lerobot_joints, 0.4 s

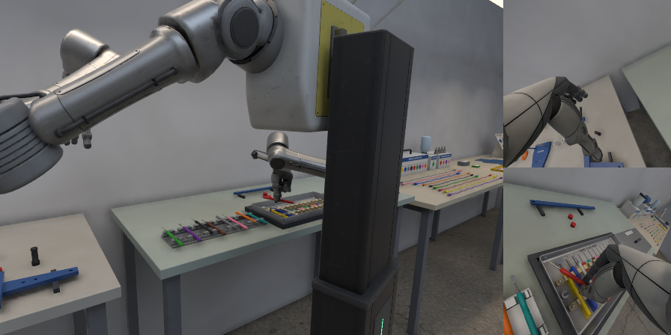R joints -14 26 -39 132 -19 -115 109, 312 -285 928, 0 13 -99, 25 -96 -12, 0, tips 17 40 134, 17 62 136, 7 47 73, -11 45 64. L joints 13 57 -11 143 41 -95 51, 499 337 1175, 0 0 -100, -100 0 0, 104, tips 9 10 133, 25 -112 135, 6 -113 135, -11 -113 131. Torso joints 919. Base. Camera -341 658 1261, 63 -75 -18, -77 -64 2
{"right_j1.pos": -14.4, "right_j2.pos": 26.2, "right_j3.pos": -39.4, "right_j4.pos": 132.3, "right_j5.pos": -18.7, "right_j6.pos": -115.0, "right_j7.pos": 109.5, "right_grip.pos": 0, "right_thumb_x.pos": 16.8, "right_thumb_y.pos": 40.0, "right_thumb_z.pos": 134.1, "right_index_x.pos": 17.2, "right_index_y.pos": 62.0, "right_index_z.pos": 135.6, "right_middle_x.pos": 7.1, "right_middle_y.pos": 47.3, "right_middle_z.pos": 72.7, "right_ring_x.pos": -10.7, "right_ring_y.pos": 44.8, "right_ring_z.pos": 64.3, "left_j1.pos": 12.9, "left_j2.pos": 57.3, "left_j3.pos": -11.0, "left_j4.pos": 143.1, "left_j5.pos": 41.0, "left_j6.pos": -94.8, "left_j7.pos": 50.6, "left_grip.pos": 100, "left_thumb_x.pos": 8.8, "left_thumb_y.pos": 9.9, "left_thumb_z.pos": 133.1, "left_index_x.pos": 24.9, "left_index_y.pos": -112.5, "left_index_z.pos": 134.8, "left_middle_x.pos": 6.5, "left_middle_y.pos": -112.6, "left_middle_z.pos": 135.3, "left_ring_x.pos": -11.4, "left_ring_y.pos": -113.3, "left_ring_z.pos": 131.3, "t1.pos": 919.4, "forward.pos": 0.0, "left.pos": 0.0, "turn_left.pos": 0.0}

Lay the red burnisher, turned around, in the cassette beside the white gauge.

{"right_j1.pos": -20.3, "right_j2.pos": 9.4, "right_j3.pos": -19.0, "right_j4.pos": 127.1, "right_j5.pos": -28.6, "right_j6.pos": -114.5, "right_j7.pos": 104.8, "right_grip.pos": 0, "right_thumb_x.pos": 17.7, "right_thumb_y.pos": 46.4, "right_thumb_z.pos": 132.7, "right_index_x.pos": 17.9, "right_index_y.pos": 55.9, "right_index_z.pos": 133.7, "right_middle_x.pos": 7.0, "right_middle_y.pos": 47.2, "right_middle_z.pos": 72.5, "right_ring_x.pos": -10.7, "right_ring_y.pos": 44.3, "right_ring_z.pos": 65.1, "left_j1.pos": 12.9, "left_j2.pos": 57.3, "left_j3.pos": -11.1, "left_j4.pos": 143.0, "left_j5.pos": 40.9, "left_j6.pos": -94.7, "left_j7.pos": 50.6, "left_grip.pos": 100, "left_thumb_x.pos": 8.8, "left_thumb_y.pos": 9.9, "left_thumb_z.pos": 133.1, "left_index_x.pos": 24.9, "left_index_y.pos": -112.5, "left_index_z.pos": 134.8, "left_middle_x.pos": 6.5, "left_middle_y.pos": -112.6, "left_middle_z.pos": 135.3, "left_ring_x.pos": -11.4, "left_ring_y.pos": -113.3, "left_ring_z.pos": 131.3, "t1.pos": 919.9, "forward.pos": -0.2, "left.pos": 0.0, "turn_left.pos": 0.0}
